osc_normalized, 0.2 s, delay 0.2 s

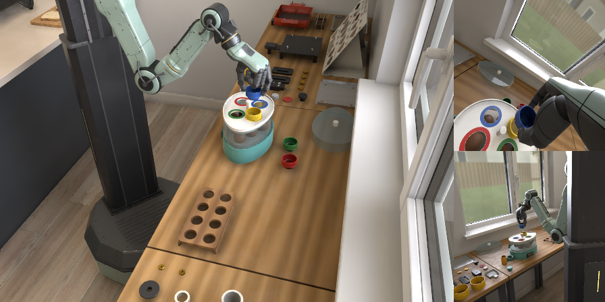R 463 305 245, 1 0 -100, 86 52 1, 30, tips 19 23 148, 19 89 149, 8 54 76, -14 51 67. Base. Camera 1420 -423 957, -65 42 -63, 55 83 -1

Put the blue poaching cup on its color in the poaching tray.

[-0.054, 0.079, -0.177, 0.000, 0.000, 0.000, 0.75, 0.000, 0.000, 0.000, 0.000, 0.000, 0.000, 0.000, 0.000, 0.000, 0.000, 0.000, 0.000, 0.000, 0.000, 0.000]
